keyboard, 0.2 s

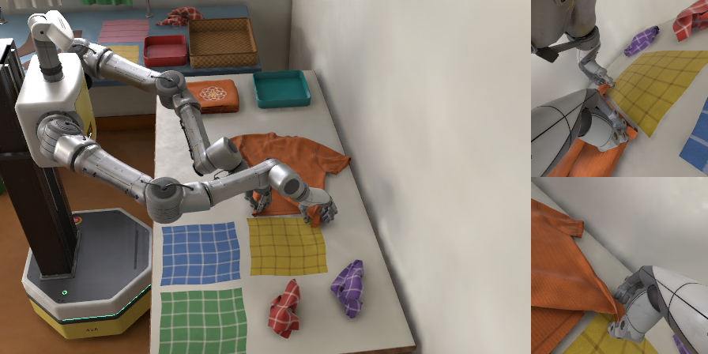R 184 1260 1189, 4 100 1, 95 -4 30, 43, tips 14 21 134, 25 80 135, 7 81 136, -11 81 131. L 1 1271 1235, 4 100 0, -98 4 22, 0, tips 17 -42 135, 25 -53 135, 8 -55 136, -11 -51 131. Base. Camera 1288, 1 68 74, 100 -2 0

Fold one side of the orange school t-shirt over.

R> f5 w1 x1
